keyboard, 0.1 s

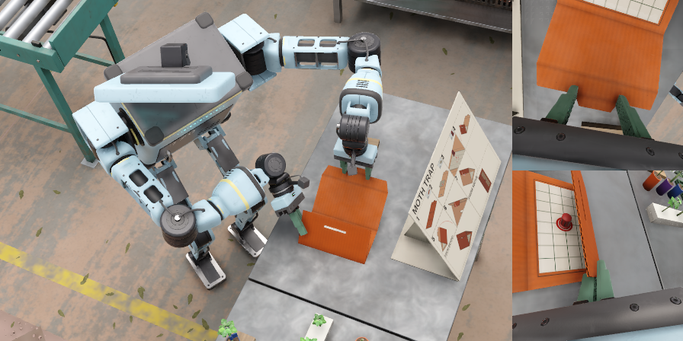R -102 1748 1032, 36 68 -64, -34 -54 -77, 1. L 62 1683 1173, 1 100 3, -92 0 39, 59. Base. Camera 1787, -11 81 58, 99 13 0

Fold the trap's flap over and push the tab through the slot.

R> x1 L> d2 f7 w3 i2 l1 x5
